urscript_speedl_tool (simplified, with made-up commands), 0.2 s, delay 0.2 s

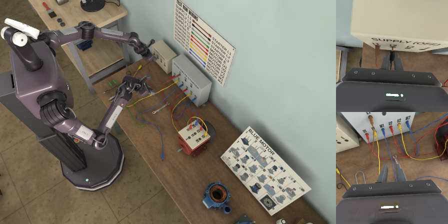R -101 1323 885, 54 80 25, 41 0 -91, 23. L -103 1435 1243, 40 86 30, 59 0 -80, 11. Base. Camera 1520, 0 87 49, 100 0 0

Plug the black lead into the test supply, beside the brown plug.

right: speedl(in_tool([0.000, 0.000, 0.000, 0.00, 0.00, 0.00]), a=5)
right: rq_move(201)
left: speedl(in_tool([0.000, 0.000, 0.000, 0.00, 0.00, 0.00]), a=5)
left: rq_move(255)
set_base([0.000, 0.000, 0.00])
